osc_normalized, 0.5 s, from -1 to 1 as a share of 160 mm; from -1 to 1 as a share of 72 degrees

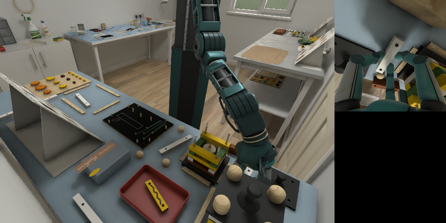R 538 244 34, 0 0 -100, -46 -89 0, 25, tips 0 -23 152, 17 10 151, -17 10 151. Base. Camera 900 75 501, -80 -16 -58, -23 97 3

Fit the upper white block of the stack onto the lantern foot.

[0.052, -0.119, 0.547, 0.001, -0.002, 0.019, 0.86, 0.000, 0.000, 0.000, 0.000, 0.000, 0.000, -0.007, -0.001, 0.010, 0.000, 0.000, 0.000]
